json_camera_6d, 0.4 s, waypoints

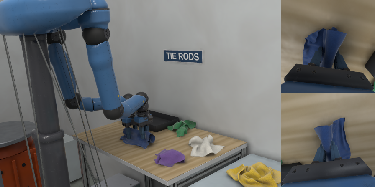R 24 244 1867, 9 97 22, -79 20 -57, 20. L -50 255 1972, 9 97 22, 79 -20 57, 39. Base. Camera 1544, -9 -97 -22
{"right": {"position": [0.024, 0.244, 1.867], "rotation": [0.602, 0.120, -0.789, -0.793, 0.202, -0.574], "gripper": 0.020}, "left": {"position": [-0.050, 0.255, 1.972], "rotation": [-0.602, -0.118, 0.789, 0.793, -0.204, 0.574], "gripper": 0.039}, "base": [0.000, 0.000, 0.000]}

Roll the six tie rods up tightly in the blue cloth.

{"right": {"position": [0.026, 0.245, 1.868], "rotation": [0.602, 0.121, -0.789, -0.793, 0.202, -0.574], "gripper": 0.016}, "left": {"position": [-0.051, 0.254, 1.972], "rotation": [-0.602, -0.118, 0.789, 0.793, -0.204, 0.574], "gripper": 0.042}, "base": [0.000, 0.000, 0.000]}
